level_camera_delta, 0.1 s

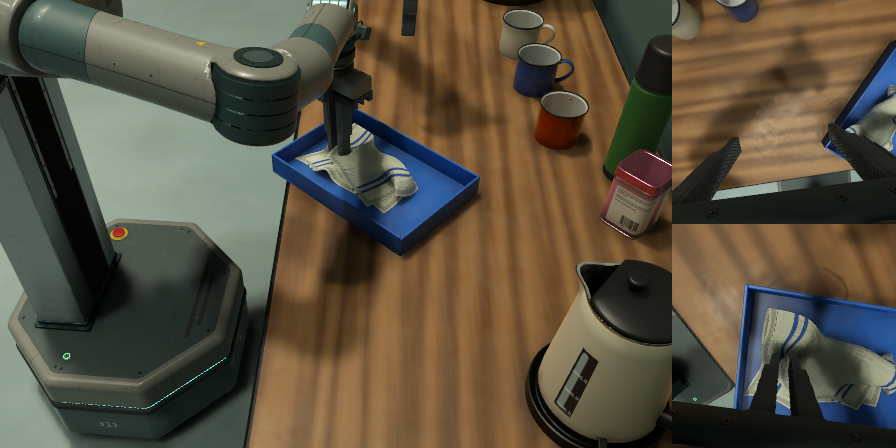R 2 800 1007, 4 100 -3, 72 -5 -69, 14. L 133 628 1198, 0 100 0, -8 0 -100, 128. Camera 1624, 0 70 71, 100 0 0

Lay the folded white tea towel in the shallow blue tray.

R500502499500500500496 L500500500
